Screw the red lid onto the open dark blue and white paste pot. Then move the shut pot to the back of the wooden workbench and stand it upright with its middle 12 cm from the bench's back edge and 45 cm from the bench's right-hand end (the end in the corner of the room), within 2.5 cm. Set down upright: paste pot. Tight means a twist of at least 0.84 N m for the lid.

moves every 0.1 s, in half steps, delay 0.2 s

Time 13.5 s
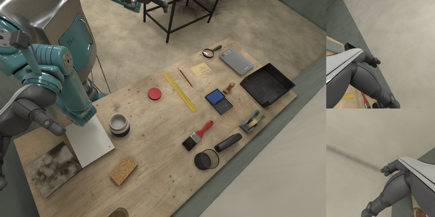C563 R456564252564483425430525434096t515488623i521606624m504606625e436639304 L496572380535495407407495465096t515512623i521394624m504394625e469618471

hold
R504504497497500501500 L501504498502500501500
R512512495494500499500 L502510496506502501500
R525526490487500500500 L505522494513504500500
R538542488479498501500 L509536491521506502500
R548558489472494502500 L510548485529508504500
R552572491467488503500 L511554483534508504500e503482515
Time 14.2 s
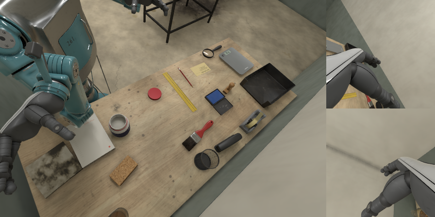C563 R461569251565476428430519431096t515488623i521606624m504606625e428646305 L497577379533504406406497467096t515512623i521394624m504394625e469618472

R549584496464478504500 L512558481535508502500e504480513
R541588503466468505500 L512558481537510503500
R531588509469460509500 L514560482537510503500
R520586515469454511500 L514560482537508503500
R513582518470448514500 L513560480537508503500
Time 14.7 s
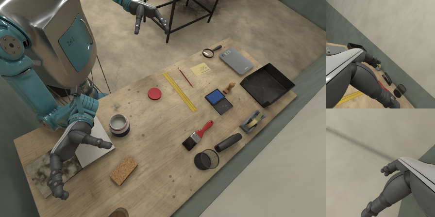C563 R472587251577461450444495417096t515488623i521606624m504606625e402657304 L500592375525532409403504474096t515512623i521394624m504394625e470614474

R507574522473444518500 L511558479537510503500
R504566522476446521500 L512558481536510505500e511478483
R502558521480450521500e422468476 L512554481532508503500e512478481
R502554519484450523500e432450454 L511552483530508502500
R502556514486450527500e432402404 L512552481532508503500
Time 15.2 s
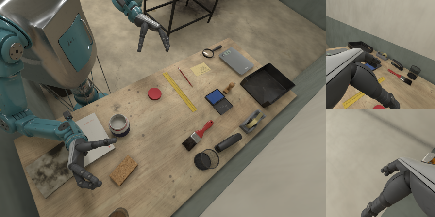C563 R476609259595470506495465406096t515488623i521606624m504606625e366652297 L503610369516563424401508485096t515512623i521394624m504394625e473609470

R502558514488450528500e445352371 L511552479534508504500
R503558517488446528500e483328370 L511556479534508504500
R488498489505502496500 L485482494492500498500
R492502494
hold
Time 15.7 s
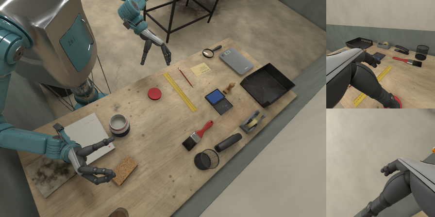C563 R477616262594482528519460410096t515488623i521606624m504606625e358640285 L506623366510580441400507494096t515512623i521394624m504394625e475606463

R492504494504502497500
hold
R496502495501500498500
R500504496499500502500
R505510494498498508500
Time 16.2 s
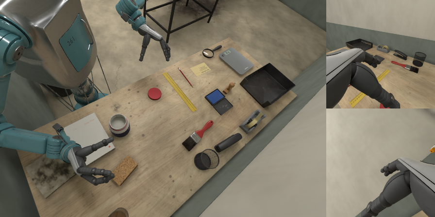C563 R476617261594481527518461410096t515488623i521606624m504606625e358641286 L505618367512574434401508491096t515512623i521394624m504394625e474608466

R513520489500498513500e508506502
R522532484499496520500e515510501
R529544483499494524500
R534552486498492530500
R533558488498490535500
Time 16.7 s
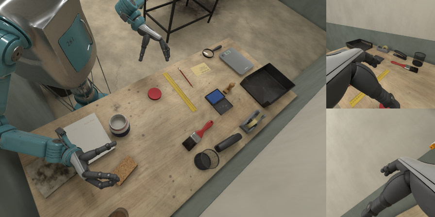C563 R479623259595492529524463410096t515488623i521606624m504606625e360642285 L504618367512574434401508491096t515512623i521394624m504394625e474608466

R531566489498486539500e533524510
R527570491500482540500e537524510
R522570500500476540500e538516504
R516568508501472538500e538510499
R507562517501466537500e539508498
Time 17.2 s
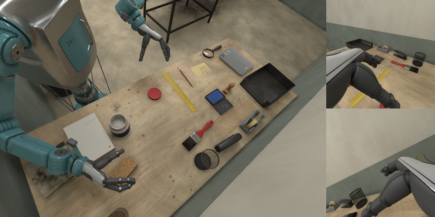C563 R488642257586527544550475417096t515488623i521606624m504606625e369645285 L505618367512574434401508491096t515512623i521394624m504394625e474608466

R499554524503462533500e540506496
R493542532506458528500e543504495
R484532539506454523500e543502495
R476520542504452518500e540500496
R470510541505452512500e539498495
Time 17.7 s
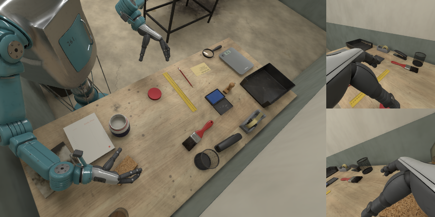C563 R487655264559544568578494437096t515488623i521606624m504606625e378647285 L504618367512574434401508491096t515512623i521394624m504394625e474608466

R468502540506454505500e536498496
R468496535508456502500e536496496
R468490531506460501500e531496496
R469488525505464498500e527496496
R472490519505470496500e521496498
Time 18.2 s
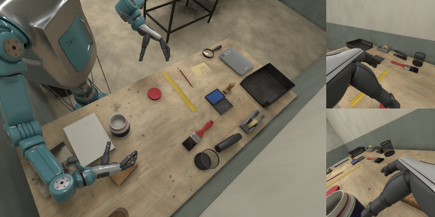C563 R478657275522542588597502475096t515488623i521606624m504606625e388647284 L504618367512574434401508491096t515512623i521394624m504394625e474608466

R478492513504478497500e516496499
R486494509503486499500
R494496504
R498498499500498500500
R500500500
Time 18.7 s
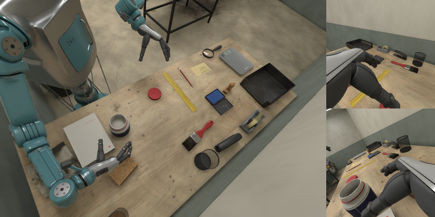C563 R471654280504539592600500495096t515488623i521606624m504606625e393646283 L504618367512574434401508491096t515512623i521394624m504394625e474608466

hold
hold
L501504498504500500500
L503512495509502500500
L505524491515504501500
L508536488520504501500
